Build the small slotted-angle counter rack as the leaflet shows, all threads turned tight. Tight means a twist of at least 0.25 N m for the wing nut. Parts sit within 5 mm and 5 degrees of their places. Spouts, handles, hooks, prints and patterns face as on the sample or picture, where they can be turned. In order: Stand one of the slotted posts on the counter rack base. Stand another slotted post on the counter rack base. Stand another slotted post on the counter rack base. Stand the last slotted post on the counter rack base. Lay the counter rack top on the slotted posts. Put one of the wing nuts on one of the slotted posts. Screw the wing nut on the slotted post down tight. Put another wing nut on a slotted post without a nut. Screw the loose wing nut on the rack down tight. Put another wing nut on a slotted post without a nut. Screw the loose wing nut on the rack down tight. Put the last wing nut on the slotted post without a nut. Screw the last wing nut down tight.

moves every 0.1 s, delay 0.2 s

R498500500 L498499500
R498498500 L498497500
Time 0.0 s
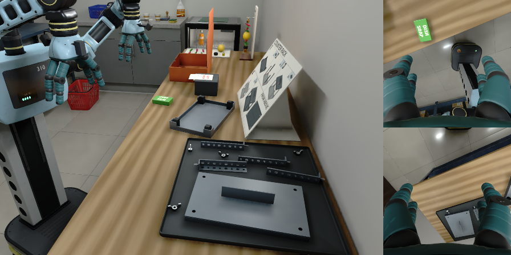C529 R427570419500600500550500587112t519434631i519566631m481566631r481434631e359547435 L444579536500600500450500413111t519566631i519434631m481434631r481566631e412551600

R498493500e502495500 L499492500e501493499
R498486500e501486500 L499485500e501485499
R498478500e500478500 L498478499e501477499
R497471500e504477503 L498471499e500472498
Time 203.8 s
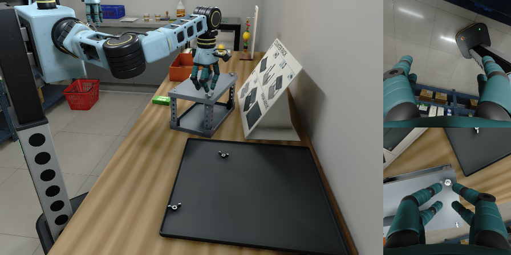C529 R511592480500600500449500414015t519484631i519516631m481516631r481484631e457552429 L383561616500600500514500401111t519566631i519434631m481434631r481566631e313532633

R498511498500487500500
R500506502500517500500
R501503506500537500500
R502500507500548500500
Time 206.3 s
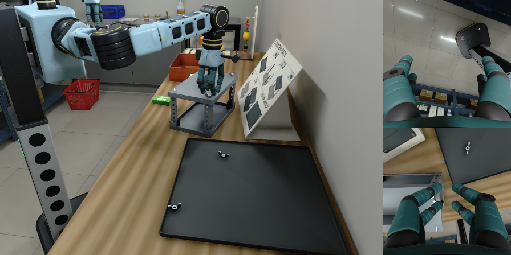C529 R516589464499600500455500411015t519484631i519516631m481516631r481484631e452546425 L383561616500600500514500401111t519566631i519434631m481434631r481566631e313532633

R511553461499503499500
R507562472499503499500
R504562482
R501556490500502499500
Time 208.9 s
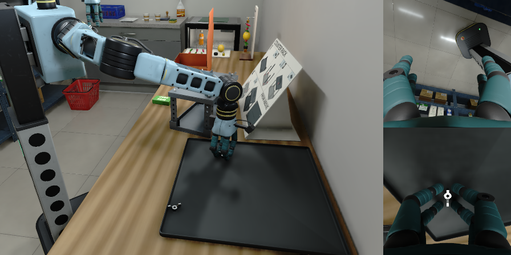C529 R526634442500600500451500413012t518487631i519515631m481514631r481485631e455553427 L383561616500600500514500401111t519566631i519434631m481434631r481566631e313532633

Ri500496500m500495500r500505500
Rt500501500i500501500m500495500r500505500
Rt500503499i500496499m500497499r500503499
R499497500t500506497i500491496m500492496r500507496
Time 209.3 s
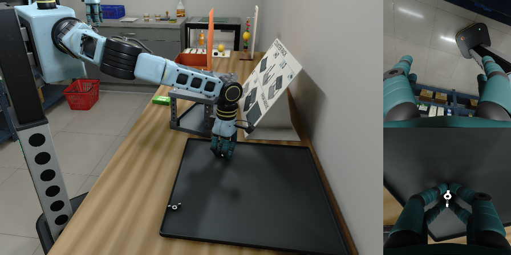C529 R526634442500600500451500413001t518494632i519511631m481508631r481491631e455553427 L383561616500600500514500401111t519566631i519434631m481434631r481566631e313532633

R499492500500499500500t500509496i500487494m500489494r500511494
R499478500500496500500t500507497i500490496m500491496r500509496
R499463500500490500500m500492496
R499444500500479500500t500506497i500490496r500509496
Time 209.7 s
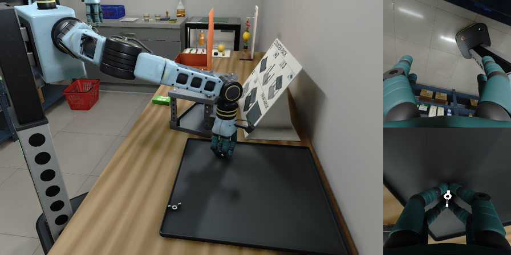C529 R526634442500600500451500413000t519495631i519510631m481507631r481492631e455553427 L383561616500600500514500401111t519566631i519434631m481434631r481566631e313532633

R498431501500468500500m500491496
R498423504500461500500t500507496i500488494m500490495r500511494
R497420509500458500500t500508496i500486494m500489494r500512494
R497422518500457501500
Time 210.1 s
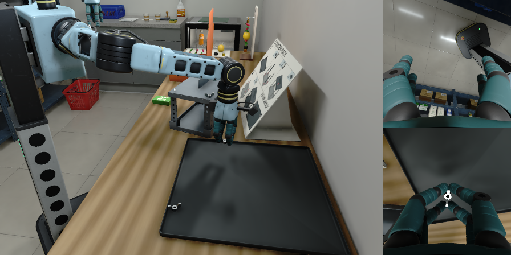C529 R526621442500600500465500406000t519495631i519510631m481507631r481492631e452548425 L383561616500600500514500401111t519566631i519434631m481434631r481566631e313532633

R496427529500457501500i500487494
R494438544500457501500
R493449555500458501500e530527524
R492464563500459501500e530519528 Le500500500
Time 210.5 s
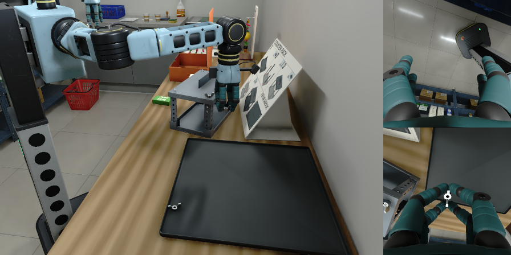C529 R526591447500600500519500402000t519495631i519510631m481506630r481493630e453547425 L383561616500600500514500401111t519566631i519434631m481434631r481566631e313532633

R492476568500461500500e527507528 Le501500500
R492485573500461500500e525498529 Le500501500
R491491576500460500500e525497533
R490496579500458500500e526499538
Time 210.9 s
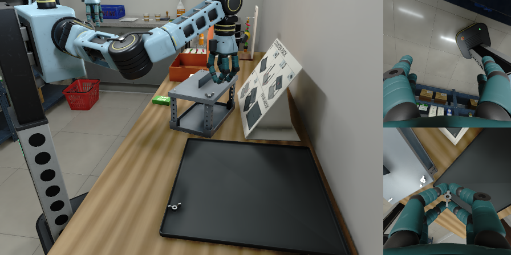C529 R524578464500600500558500418000t519495631i519510631m481506630r481493630e462553433 L383561616500600500514500401111t519566631i519434631m481434631r481566631e313532633

R490498580501458500500e525499542 Le500500500
R491500581501458500500e523494544 Le501500500
R491500580501458500500e520486546
R490502580501457500500e518482549
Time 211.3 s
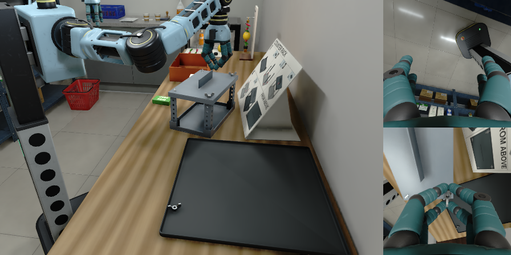C529 R521576493500600499592499460000t519495631i519510631m481506630r481493630e470552445 L383561616500600500514500401111t519566631i519434631m481434631r481566631e313532633

R490505579501457500500e515486552
R491513577501458500500
R491523574501458500500
R493532560501462500500
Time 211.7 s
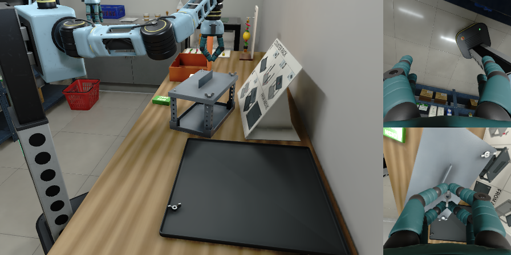C529 R518576520500600499600500509000t519495631i519510631m481506630r481493630e477548462 L383561617500600500514500401111t519566631i519434631m481434631r481566631e313532633

R495539541501467500500
R497533521501478500500
R498520508501488500500
hold
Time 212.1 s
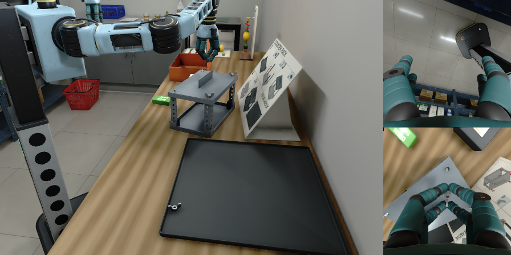C529 R516585542500600499585500552000t519495631i519510631m481506630r481493630e479549477 L383561617500600500514500401111t519566631i519434631m481434631r481566631e312532633

hold
hold
hold
hold
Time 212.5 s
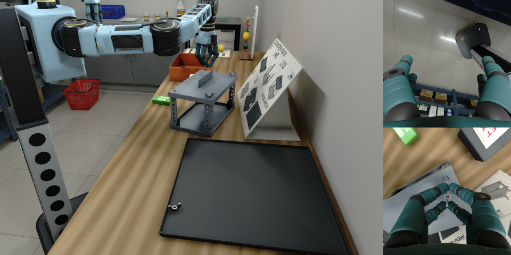C529 R515591544500600499579500561000t519495631i519510631m481506630r481493630e479551479 L383561617500600500514500401111t519566631i519434631m481434631r481566631e312532633

hold
R500500498
hold
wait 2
R494501503501492500500
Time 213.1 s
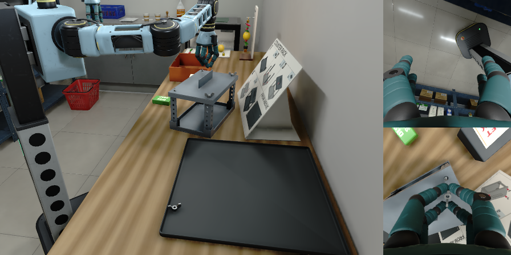C529 R515591544500600500579500561000t519495631i519510631m481506630r481493630e479551479 L383561617500600500514500401111t519566631i519434631m481434631r481566631e312532633

R490503507501484500500
R488504509501480500500
R489504509500482500500
R492503507500486500500
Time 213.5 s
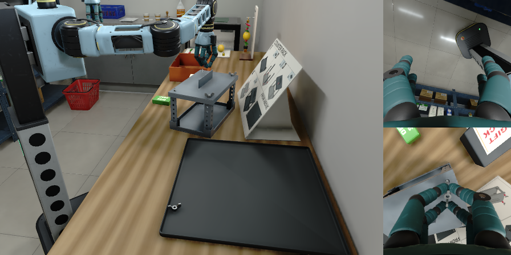C529 R514592546500600500572500569000t519495631i519510631m481506630r481493630e479551478 L383561617500600500514500401111t519566631i519434631m481434631r481566631e312532633

R494502504500491500500
R496503501
R498504500
R499506499i501486494m501490496
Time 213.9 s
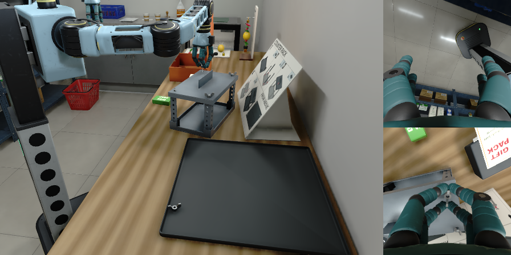C529 R511593548500600500560500580000t519495631i519510631m481506630r481493630e479552480 L383561617500600500514500401111t519566631i519434631m481434631r481566631e312532633

R500508499
hold
hold
hold
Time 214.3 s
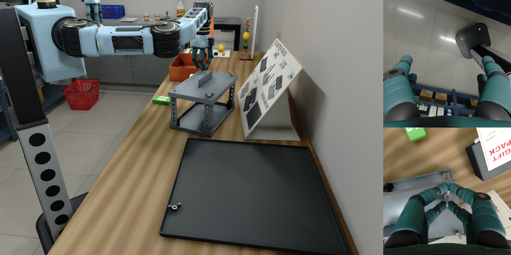C529 R511595548500600500560500580000t519495631i519510631m481507631r481493630e479553480 L383561617500600500514500401111t519566631i519434631m481434631r481566631e312532633

hold
R499502499
R499503499500503500500
R499503499500522500500
R499501499500544500500t499507497m501489495r501512495
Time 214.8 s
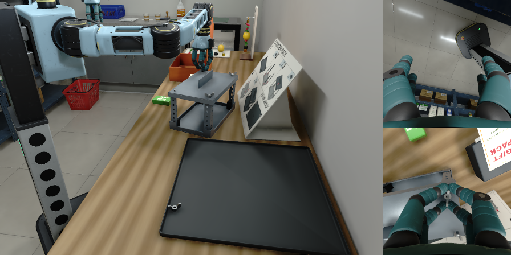C529 R511596548500600500560500580000t519495631i519510631m481507631r481493630e479553479 L383561617500600500514500401111t519566631i519434631m481434631r481566631e312532633

R499501499500561500500
R499501499500568500500
R499501499500570500500
R499501499500570500500
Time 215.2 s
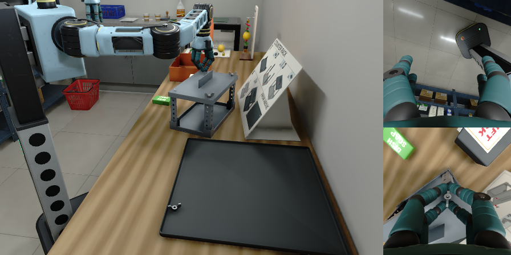C529 R511596548500600500591500541000t518495631i519509631m481507631r481493631e479554480 L382561617500600500514500401111t519566631i519434631m481434631r481566631e312532633

R500501499500570500500
R500501499500570500500
R500501499500570500500
R500501499500570500500
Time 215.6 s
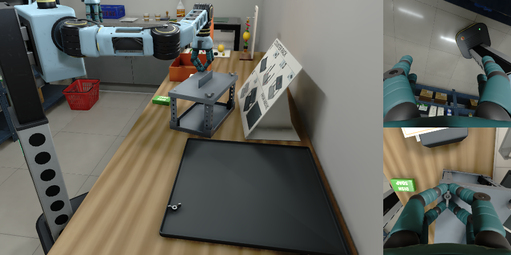C529 R511596548500600500596500471000t518495631i519509631m481507631r481493631e479554480 L382561617500600500514500401111t519566631i519434631m481434631r481566631e312532633

R500501499500570500500
R500501499500570500500e500499501
R500501499500570500500
R500501499500570500500
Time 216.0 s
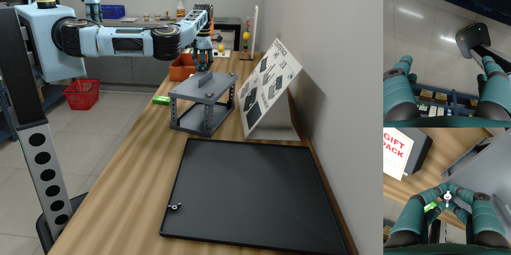C529 R511596549500600500544500410000t518495631i519509631m481507631r481493631e479555480 L382561617500600500514500401111t519566631i519434631m481434631r481566631e312532633

R499501498500570500500
R499501498500570500500
R499501498500569500500
R499501498500570500500
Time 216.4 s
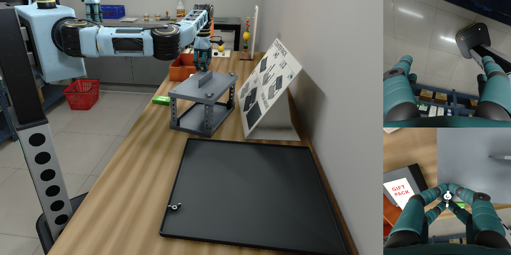C529 R511596549500600500454500411000t518495631i519509631m481507631r481493631e479555480 L382561617500600500514500401111t519566631i519434631m481434631r481566631e312532633

R499501498500570500500
R499501498500570500500
R499501498500570501500
R499501499500570501500
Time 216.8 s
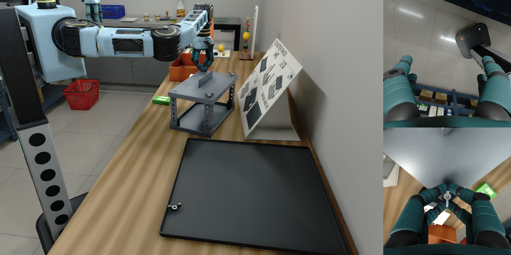C529 R511596548500600500404500473000t518495631i519509631m481507631r481493631e479556480 L382561617500600500514500401111t519566631i519434631m481434631r481566631e312532633

R498501499500570501500
R498501499500570500500
R498501499500570500500
R498501499500569500500
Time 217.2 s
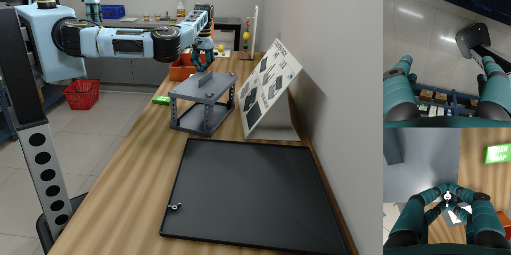C529 R511596548500600500415500552000t518495631i519509631m481507631r481493631e479557480 L382561617500600500514500401111t519566631i519434631m481434631r481566631e312532633

R498501499500569500500
R498501499500566500500
R498501499500547500500
R499501499500525500500
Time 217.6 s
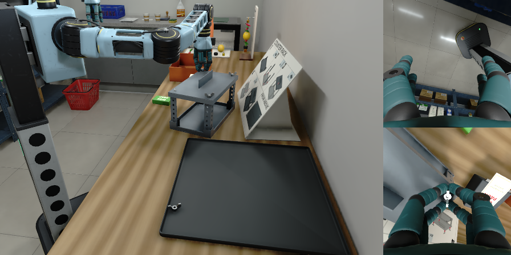C529 R511596548500600500470500595000t518495631i519509631m481507631r481493631e479557480 L383561617500600500514500401111t519566631i519434631m481434631r481566631e312532633

hold
hold
hold
hold
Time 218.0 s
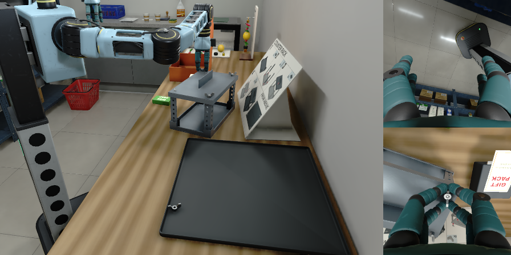C529 R511596548500600500511500599000t518495631i519509631m481507631r481493631e479558480 L382561617500600500514500401111t519566631i519434631m481434631r481566631e312532633

R499499499t500504498i500493497m500494497r500506497
R499496499t499500500i500499500m500501500r500499500
R499490499t500498500i500502500m500502500r500498500
R499484500501496500500t500496500i500504500m500504500r500496500
R500483500501477500500t501490500i500509500m500508500r500492500
R501487501500455500500t501490500m500507500
R503493502500439500500t500494500i500503500r500495500
